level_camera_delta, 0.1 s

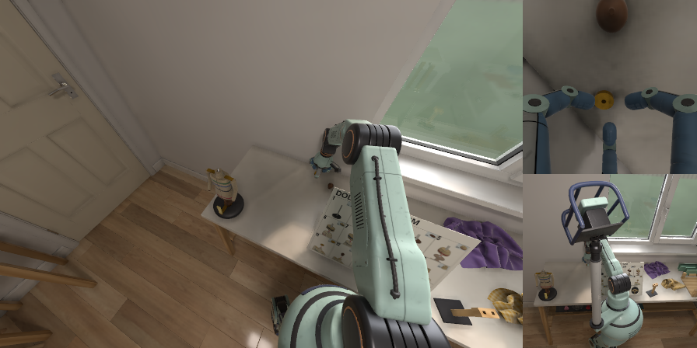R 308 758 603, 0 100 3, -100 1 -7, 40, tips 0 -28 133, 24 14 132, -24 14 133. Base. Camera 790, 0 79 61, 100 0 0

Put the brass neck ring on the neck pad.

R503522511500500500501t500501500i500500500m500500500 B500500500
